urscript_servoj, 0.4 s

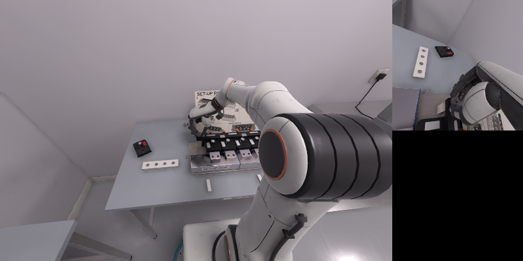R joints 6 3 108 19 71 -103, 553 76 956, -2 -1 -100, 49 87 -1, 15, tips 19 47 176, 34 82 177, 9 84 177, -15 61 79, -31 59 72. Torso joints 383. Base. Head -6 42. Camera 24 148 1457, 74 -8 -67, -10 -99 0
servoj([0.1097, 0.0442, 1.8833, 0.3344, 1.2464, -1.8051])
rq_move(227)
set_thumb([0.019, 0.047, 0.176])
set_index([0.034, 0.082, 0.177])
set_middle([0.009, 0.084, 0.177])
set_ring([-0.015, 0.061, 0.079])
set_little([-0.031, 0.059, 0.072])
set_torso([0.383])
set_base([0.000, 0.000, 0.0000])
set_head([-0.1044, 0.7334])

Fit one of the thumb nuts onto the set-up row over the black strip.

servoj([0.0329, -0.1303, 2.0689, 0.3211, 0.8418, -1.1470])
rq_move(255)
set_thumb([0.023, 0.074, 0.166])
set_index([0.031, 0.068, 0.172])
set_middle([0.008, 0.071, 0.171])
set_ring([-0.014, 0.061, 0.079])
set_little([-0.030, 0.059, 0.073])
set_base([0.000, 0.000, -0.0002])
